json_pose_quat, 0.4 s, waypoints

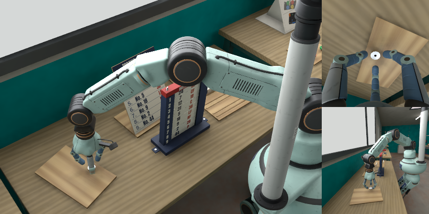R 405 490 46, -1 0 -100, -14 99 0, 42, tips 0 -29 146, 25 14 147, -25 15 146. Base. Camera -317 796 1036, 55 -47 -69, -62 -78 3
{"arm": {"position": [0.405, 0.490, 0.046], "rotation": [0.004, 0.072, -0.997, 0.000], "gripper": 0.042, "thumb": [0.000, -0.029, 0.146], "index": [0.025, 0.014, 0.147], "middle": [-0.025, 0.015, 0.146]}, "base": [0.000, 0.000, 0.000]}

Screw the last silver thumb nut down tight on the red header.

{"arm": {"position": [0.405, 0.489, 0.024], "gripper": 0.043, "thumb": [0.000, -0.030, 0.147], "index": [0.025, 0.013, 0.147], "middle": [-0.025, 0.016, 0.147]}, "base": [-0.001, 0.000, 0.000]}
